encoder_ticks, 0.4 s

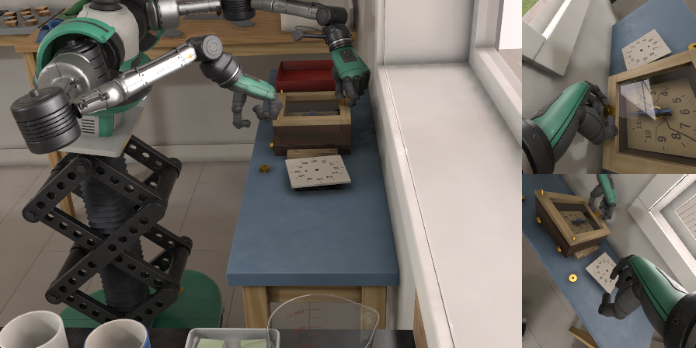R joints 110 90 -89 135 83 -63 24, 422 -241 993, 0 0 -100, 91 41 1, 18, tips 17 24 106, 17 70 108, 6 43 74, -10 40 66, -22 39 60. L joints 100 22 -90 67 106 -56 -26, 619 -9 941, 0 0 -100, -40 92 0, 8, tips 17 -30 106, 17 -64 108, 6 -44 67, -10 -40 59, -21 -40 54. Torso joints 217. Base. Camera 549 -1508 1552, -9 88 -47, 100 7 -7
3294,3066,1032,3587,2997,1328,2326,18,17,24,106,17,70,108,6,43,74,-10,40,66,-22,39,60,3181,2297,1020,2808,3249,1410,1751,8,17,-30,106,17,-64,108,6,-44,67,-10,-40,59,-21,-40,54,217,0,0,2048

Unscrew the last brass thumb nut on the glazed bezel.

3293,3066,1031,3586,2996,1329,2325,18,17,24,106,17,70,108,6,44,74,-10,40,65,-21,39,60,3266,2325,899,2948,3040,1493,2265,0,19,-46,98,21,-47,98,6,-44,64,-10,-40,58,-21,-41,52,217,0,0,2048
